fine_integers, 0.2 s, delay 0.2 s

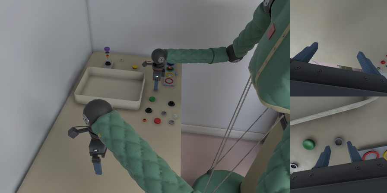R 573 -360 845, 0 0 -100, 0 -100 0, 46. L 716 369 1075, 0 0 -100, 0 -100 0, 110. Base. Camera 543 867 1803, 6 -75 -65, -99 -12 4
57340,-35953,84517,-31390,9,47,4617,71563,36875,107547,31401,-4,-27,11000,0,0,0

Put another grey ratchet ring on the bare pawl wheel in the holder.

57370,-36085,84416,-31382,7,29,4617,71595,36868,107521,31410,-3,-39,11000,2,2,2
